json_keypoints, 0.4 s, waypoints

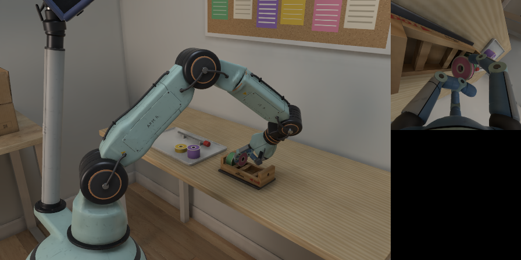R 489 -60 65, 0 63 -77, -1 77 63, 52, tips 0 28 102, 33 17 148, -32 16 148. Base. Camera -387 -740 629, 63 68 -37, 73 -68 -2
{"arm": {"points": [488.3, -136.2, 158.0, 488.7, -87.8, 42.5, 488.3, -32.4, 88.0], "thumb": [0.0, 28.3, 102.5], "index": [33.2, 16.9, 148.5], "middle": [-32.1, 16.1, 148.2]}, "base": [0.0, 0.0, 0.000]}

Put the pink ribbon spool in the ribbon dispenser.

{"arm": {"points": [488.4, -136.1, 140.0, 488.9, -82.0, 29.3, 488.6, -38.3, 65.0], "index": [24.4, 15.8, 147.1], "middle": [-23.2, 15.2, 146.7]}}
